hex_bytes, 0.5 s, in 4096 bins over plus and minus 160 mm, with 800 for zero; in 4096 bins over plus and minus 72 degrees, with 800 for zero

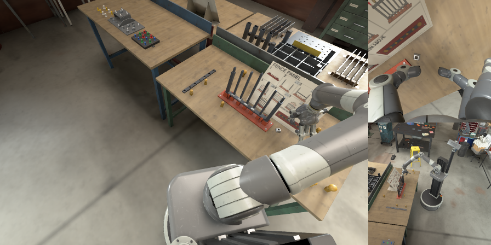R 633 828 481, 4 100 -1, 11 -2 -99, 37, tips 0 -32 158, 30 125 157, 0 29 160, -30 125 157. Base. Head -10 58. Camera 957, 0 85 53, 100 0 0

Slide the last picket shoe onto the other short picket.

6EA5ABBCD7E96BC919C1D800800800800800800800800800800800800800800800800800
